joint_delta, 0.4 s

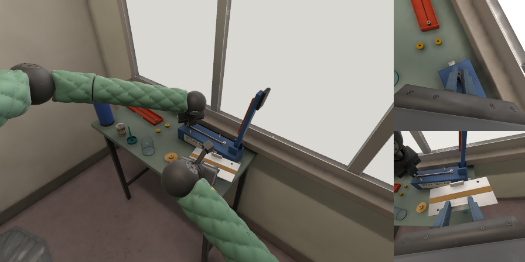R joints 25 24 -54 130 -12 -100 -119, 639 -36 869, 78 -10 -61, -13 -99 0, 39. L joints 76 30 -97 88 45 -82 -76, 912 153 796, 43 33 -84, 61 -79 0, 11. Torso joints 680. Camera 198 -157 1408, 71 26 -65, 36 -93 1

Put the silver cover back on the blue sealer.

R500500500500499500500461 L498500500498499502500514
